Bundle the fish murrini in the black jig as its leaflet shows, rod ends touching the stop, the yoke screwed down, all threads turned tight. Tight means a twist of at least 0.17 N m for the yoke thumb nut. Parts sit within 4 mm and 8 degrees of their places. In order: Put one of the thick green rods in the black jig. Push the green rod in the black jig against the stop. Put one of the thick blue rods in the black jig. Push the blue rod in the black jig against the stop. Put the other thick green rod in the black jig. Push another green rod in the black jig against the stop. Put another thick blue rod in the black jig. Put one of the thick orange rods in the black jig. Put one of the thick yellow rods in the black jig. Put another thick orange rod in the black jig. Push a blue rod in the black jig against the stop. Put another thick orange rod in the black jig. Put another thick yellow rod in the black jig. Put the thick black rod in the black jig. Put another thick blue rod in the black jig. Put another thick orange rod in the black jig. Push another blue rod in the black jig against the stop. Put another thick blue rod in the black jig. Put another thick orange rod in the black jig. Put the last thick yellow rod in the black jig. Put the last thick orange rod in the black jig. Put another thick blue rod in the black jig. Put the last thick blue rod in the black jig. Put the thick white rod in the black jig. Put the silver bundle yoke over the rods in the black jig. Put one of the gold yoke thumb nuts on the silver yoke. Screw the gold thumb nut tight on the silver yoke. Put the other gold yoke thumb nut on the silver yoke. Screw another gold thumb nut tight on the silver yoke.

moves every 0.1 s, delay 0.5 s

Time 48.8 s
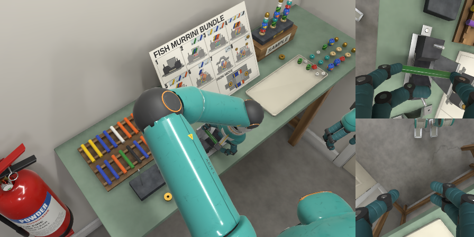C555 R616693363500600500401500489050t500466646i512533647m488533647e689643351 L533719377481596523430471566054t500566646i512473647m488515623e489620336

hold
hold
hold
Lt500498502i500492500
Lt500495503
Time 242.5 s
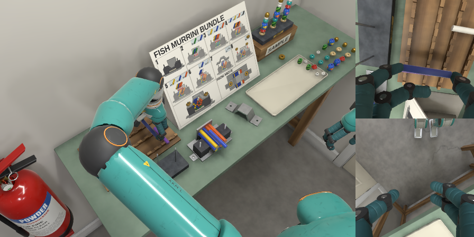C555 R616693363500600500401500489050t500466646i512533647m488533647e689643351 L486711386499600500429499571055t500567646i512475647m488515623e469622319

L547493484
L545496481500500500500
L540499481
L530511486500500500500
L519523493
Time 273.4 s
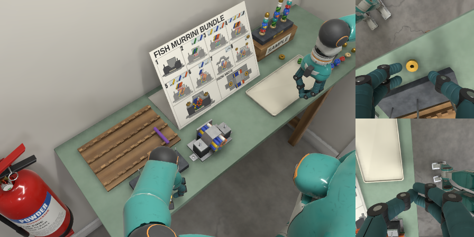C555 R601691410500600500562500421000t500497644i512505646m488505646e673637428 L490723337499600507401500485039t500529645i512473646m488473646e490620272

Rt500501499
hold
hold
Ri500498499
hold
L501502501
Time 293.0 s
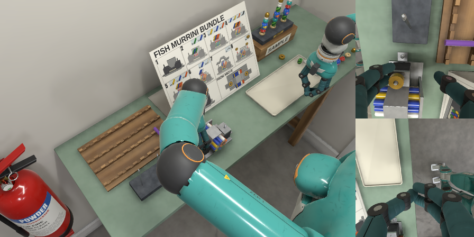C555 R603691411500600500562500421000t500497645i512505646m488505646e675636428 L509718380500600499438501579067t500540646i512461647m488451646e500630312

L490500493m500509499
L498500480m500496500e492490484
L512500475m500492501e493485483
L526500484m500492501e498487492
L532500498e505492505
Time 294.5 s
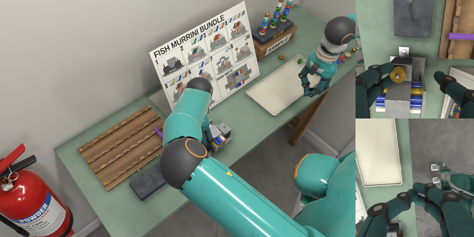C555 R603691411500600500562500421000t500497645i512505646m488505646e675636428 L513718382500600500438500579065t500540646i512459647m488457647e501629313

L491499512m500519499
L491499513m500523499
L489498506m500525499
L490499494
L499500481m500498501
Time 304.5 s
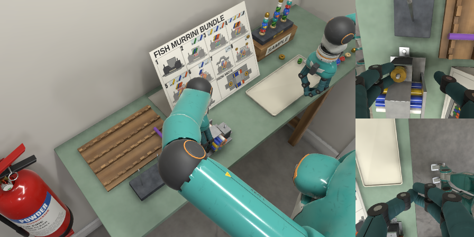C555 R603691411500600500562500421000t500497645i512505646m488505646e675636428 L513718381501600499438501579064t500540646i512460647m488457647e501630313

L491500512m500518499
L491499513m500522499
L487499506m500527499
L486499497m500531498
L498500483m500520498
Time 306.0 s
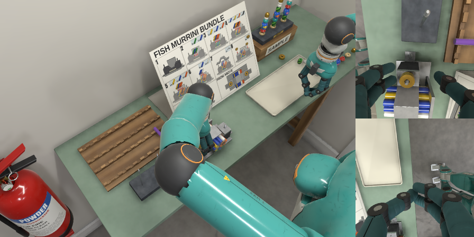C555 R603691411500600500562500421000t500497645i512505646m488505646e675636428 L515718380500600500438500579062t500540646i512461647m488462647e501628313

L485501499m500508500
L486500504m500511500
L489500508m500514499
L490499511m500519499
L488499512m500524499
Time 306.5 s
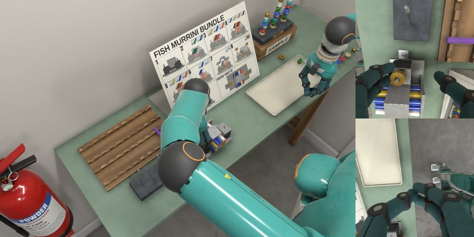C555 R603691411500600500562500421000t500497645i512505646m488505646e675636428 L511718380501600499438501579066t500540646i512461647m488453647e500630312

L483499505m500530499
L480498498m500537498
L488499497m500533497
Lm500500501
Lm500489502
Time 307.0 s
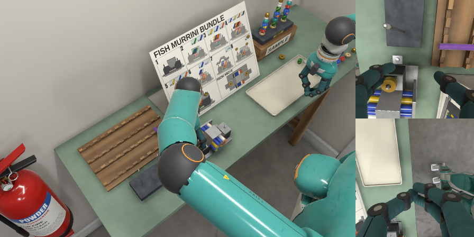C555 R603691410500600500562500421000t500497645i512505646m488505646e675636428 L506718382501600498439502579072t500540645i512461647m488440645e500632314

Lm500486502
L501500498t500496500i500504500m500504501
L507501486t500495500i500505500m500505500
L516500476t500495500i500505500m500505500
L528499481t500495500i500505500m500505500
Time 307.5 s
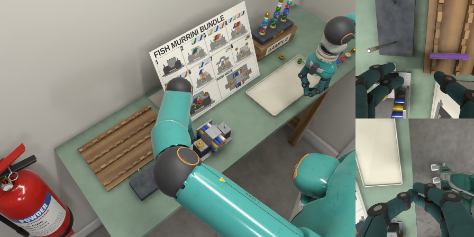C555 R603691411500600500562500421000t500497645i512505646m488505646e675636428 L501718382500600500438500579058t500540646i512461647m488470646e499632311

L536500493t500495500i500505500m500505500e505488503
L530501505t500495500i500505500e509493512
L520500512500498500500t500495500i500505500m500505500
L509499509500492500500t500495500i500505500m500505500
L503500502500487500500t500495500i500505500m500505500
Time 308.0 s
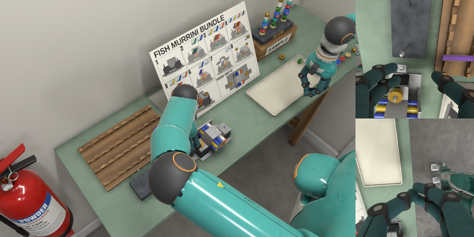C555 R603691410500600500562500421000t500497645i512505646m488505646e675636428 L508718374500600500438500579049t500535646i512466647m488471646e497628306

L500500500500490500500t500495500i500505500m500505500
L500500500t500495500i500505500m500505500
Lt500495500i500505500m500505500
Lt500495500i500505500m500505500
Lt500495500i500505500m500505500
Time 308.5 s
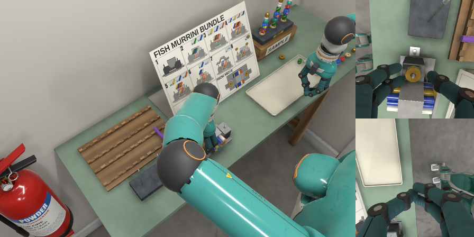C555 R603691411500600500562500421000t500497645i512505646m488505646e675636428 L517718377500600500430500571034t500527646i512473647m488478646e501626311

Lt500495500i500505500m500505500
Lt500495500i500505500m500499500
Lt500499500i500505500m500499500
Lt500494498i500504499m500506498
Lt500484493i500512495m500516494
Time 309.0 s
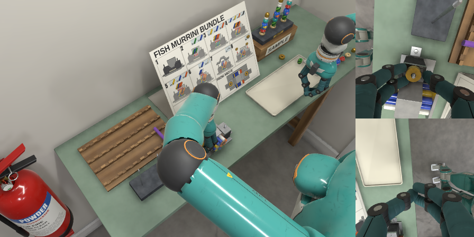C555 R603691411500600500562500421000t500497645i512505646m488505646e675636428 L517718377500600500428500569020t500520646i512480647m488484647e501626312

Lt500479489i500516492m500519492
Lt500479490i500516493m500517493
Lm500517493
hold
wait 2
L500499500
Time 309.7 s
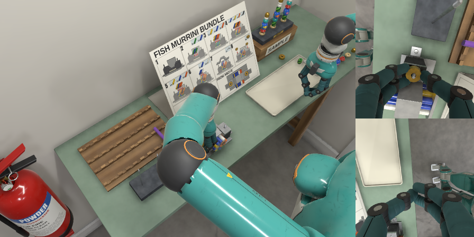C555 R603691411500600500562500421000t500497645i512505646m488505646e675636428 L517718377500600500428500569014t500516645i512484646m488486646e501626312

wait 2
L500499500500507500500
L500498500500514500500
L500498500500516500500t500479490i500517493m500518492
L500499500500516500500t500476488i500520492m500520491
L500499500500516500500t500473486i500522491m500522490
L499499500500516500500t500472485i500523490m500523490
L499499499500512500500i500524489m500521490
L498499499500508500500i500525488m500519491
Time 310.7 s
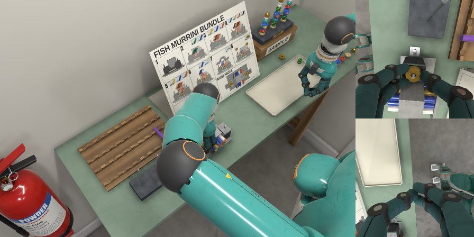C555 R603691411500600500562500421000t500497645i512505646m488505646e675636428 L518718377500600500440500580014t500516645i512483646m488487646e500627311

L497499499500506500500
L497499499500505500500
L497499499500505500500
L497499499500506500500i500526488m500516492
L497499499500506501500
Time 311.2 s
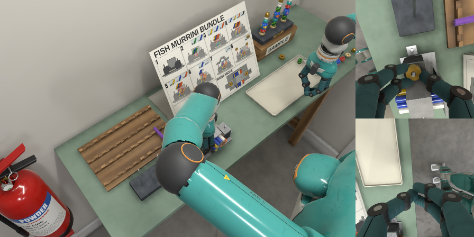C555 R603691411500600500562500421000t500497645i512505646m488505646e675636428 L518718378500600500461500592011t500515645i512482647m488491646e500628311

L497499499500505501500
L497499499500505500500
L496499499500506500500
L496499499500506500500
L497499499500505500500i500527487
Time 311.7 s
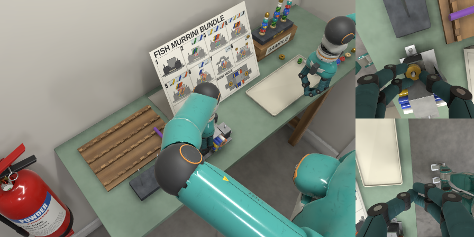C555 R603691411500600500562500421000t500497645i512505646m488505646e675636428 L518718378500600500471500596011t500515645i512482647m488491645e499629311

L497499499500505501500
L496499500500506501500
L496499500500506500500
L496499499501506500500
L496499499501506500500
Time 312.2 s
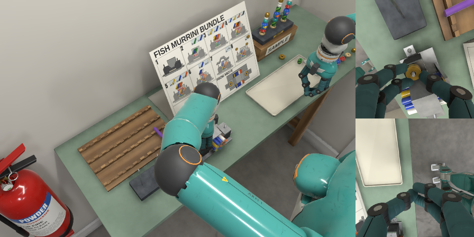C555 R603691411500600500562500421000t500497645i512505646m488505646e675636428 L519718377501600500481500598011t500515645i512482647m488492645e499629311

L496499500500506501500t500474486i500528487m500514493
L496499500500505501500
L496499500500505500500
L496499500500506500500
L496499500500506501500
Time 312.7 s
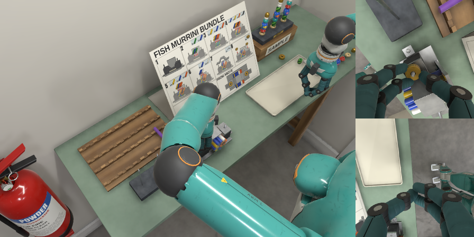C555 R603691411500600500562500421000t500497645i512505646m488505646e675636428 L519718377501600500491500600011t500515645i512481647m488492645e499630310

L496499499500506501500
L496499499500505500500
L496499500500503500500i500529486m500513494
hold
hold
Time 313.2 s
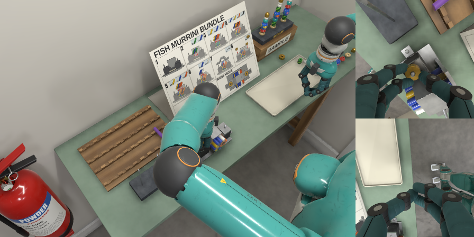C555 R603691411500600500562500421000t500497645i512505646m488505646e675636428 L519718378501600500501500600011t500514645i512481647m488492645e499630310

L499500500500500500500m500511495
hold
L499500500
hold
L500500500
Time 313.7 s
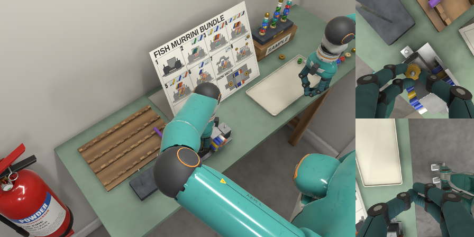C555 R603691411500600500562500421000t500497645i512505646m488505646e675636428 L519718377501600500506500600010t500514645i512481647m488493645e498631310

hold
Li500530485m500509495
hold
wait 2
Lm500507497
hold
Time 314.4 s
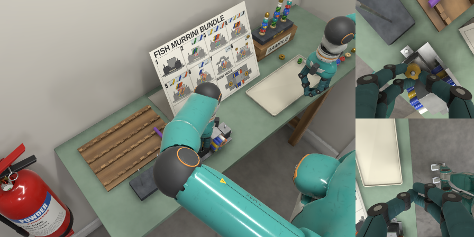C555 R603691411500600500562500421000t500497645i512505646m488505646e675636428 L519718377501600500506500600009t500514644i512481647m488495644e499631311

Lt500479490i500525489m500506498
Lt500492497i500510497m500502499
Lt500501500i500499500m500500499
Lt500502500i500499500m500498500
Lt500503500i500498500m500497500
Lt500505500i500497500m500496500
Lt500507501i500497500m500488501
Lt500509501i500498499m500484501
Lt500510502i500501499m500484501
Lt500510502i500503499m500492501
Lt500510503i500503500m500499501
Lt500510503m500503501
Lt500510503
Lt500510503
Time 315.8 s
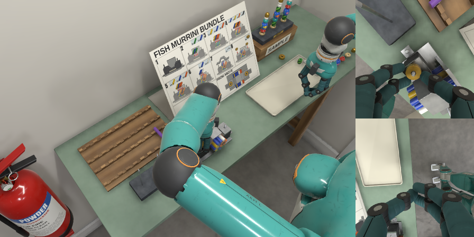C555 R603691411500600500562500421000t500497645i512505646m488505646e675636428 L519718377501600500506500600023t500518644i512476647m488481646e498631310

hold
L503501503500499500500t500510503
L500501502501486500500t500511503
L498500502501471501500
L498500502500464500500
L499500501500462500500t500499500
L499500500500462500500t500492498
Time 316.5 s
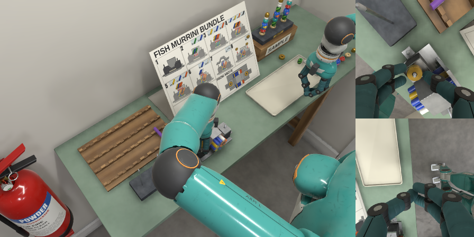C555 R603691410500600500562500421000t500497645i512505646m488505646e675636428 L518718377501600500506500600025t500521645i512479647m488479647e498630310

L500500500500464500500
L500500500499477500500t500494498
hold
L500500500500499500500
hold
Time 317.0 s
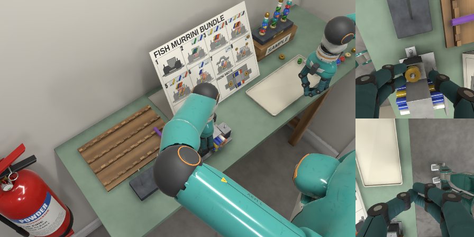C555 R603691411500600500562500421000t500497645i512505646m488505646e675636428 L517718377500600501450500586034t500530648i512479647m488479647e499628310

Lt500497500i500503500m500504500
Lt500496500i500505500m500506500
Lt500496500i500505500
Lt500496500i500501500m500506500
Lt500496501m500501500
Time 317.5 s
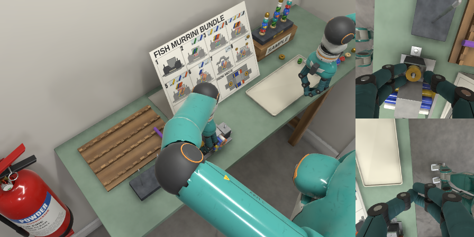C555 R603691411500600500562500421000t500497645i512505646m488505646e675636428 L517718377500600500428500569026t500522645i512479647m488479647e500628311

Lt500497499i500504499m500504499
Lt500487494i500513495m500512495
Lt500480490i500519493m500518492
Lt500481491i500517493
Li500517494
hold
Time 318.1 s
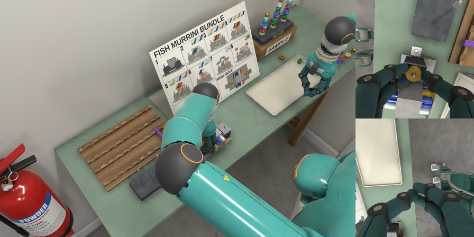C555 R603691411500600500562500421000t500497645i512505646m488505646e675636428 L517718377500600500428500569017t500517646i512482647m488484647e500628311

hold
L499499500500507500500
L499499500500514500500
L499499500500516500500
L499499500500516500500t500479489i500519492m500518492
L499500500500516500500t500476488i500521491m500520491e500498500
L499500500500515500500t500474486i500523490m500522490
L499499500500512501500
L499499500501508501500m500521490
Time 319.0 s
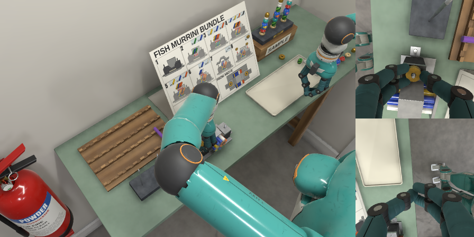C555 R603691411500600500562500421000t500497645i512505646m488505646e675636428 L517718377500600500438500578014t500516645i512484646m488486646e499629311

L499499500501507500500
L498499500500507500500
L498499500500506500500
L500500500500498500500
hold
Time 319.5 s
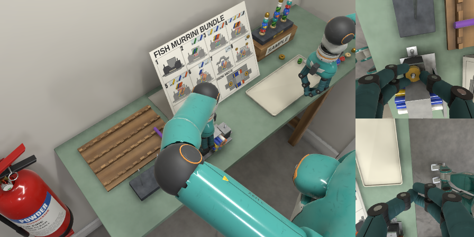C555 R603691411500600500562500421000t500497645i512505646m488505646e675636428 L518718377500600500458500591013t500515644i512484646m488487646e499629311

hold
hold
hold
Lt500482492i500516494m500514494
Lt500496499i500504499m500503499
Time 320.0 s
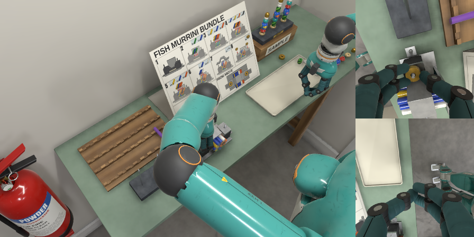C555 R603691411500600500562500421000t500497645i512505646m488505646e675636428 L518718377500600500462500593013t500515644i512484646m488487646e499629311

Lt500501500i500499500m500499500
Lt500502500i500498500m500498500
Lt500503500i500497500m500497500
Lt500503500i500497500m500497500
Lm500497500
Lt500501500
hold
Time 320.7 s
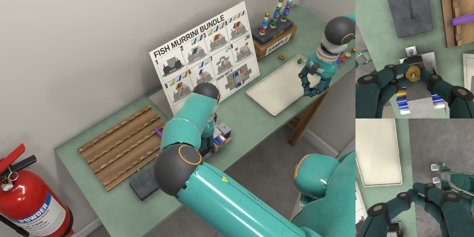C555 R603691411500600500562500421000t500497645i512505646m488505646e675636428 L518718377500600500463500593018t500518645i512481647m488485647e499629311

Lt500501500m500497500
hold
Lt500502500
hold
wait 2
R501503511500507500500t500501500i500499500m500499499 L499489497
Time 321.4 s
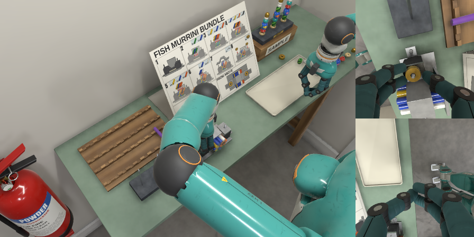C555 R603691411500600500562500421000t500497645i512505646m488505646e675636428 L518718377500600500463500593025t500521645i512478647m488479647e499629311

R502507523500515501500t500492501i500507501m500507500 L497478492
R503510534500522501500t500480501i500518501m500517500 L491475479
R503513543500528501500t500476500i500517500m500519500 L484478465
R503515547500531501500t500481500i500518500m500518500 L480482457
R504515548501531501500 L479485455
R504515547501531501500 L476486457
R504514548501532501500 L472485459e494492453
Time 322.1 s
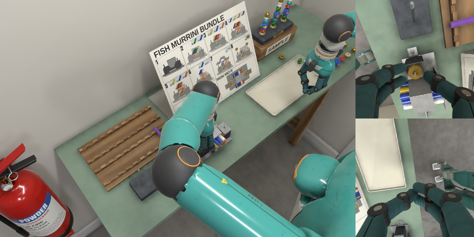C555 R603693417499600500549500413000t500493645i512508646m488508646e678637427 L517712375500600500463500593027t500522645i512478647m488479647e497624305

R504515548501532501500 L467486463e497493457
R503515548501531501500m500501500 L463486467500500499500
R503516548501531501500 L459487471
R503514548502532501500 L456485476
R504514547502531501500 L457487479
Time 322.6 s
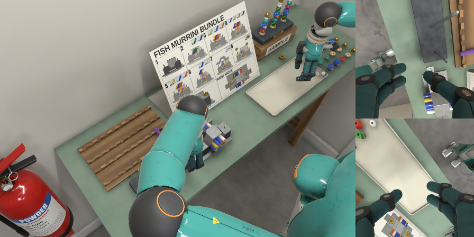C555 R605701443498600500492500400040t500470646i512528647m488528646e678640427 L504702351500600501463499593027t500522645i512478647m488479647e491618278

R503515547503530501500e480510507 L461489482
R503518545502530501500 L470496486
R502521539502526500500 L481503491
R501524526502517500500 L490504496
R500522511501507500500 L497501499
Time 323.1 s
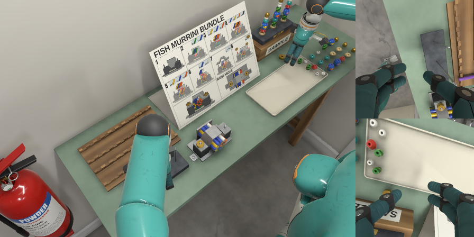C555 R607709470497600503436500423041t500470646i512529647m488529646e671647431 L482694335500600501463499593027t500522645i512478647m488479647e490619261

R501514503501502500500
hold
hold
hold
hold
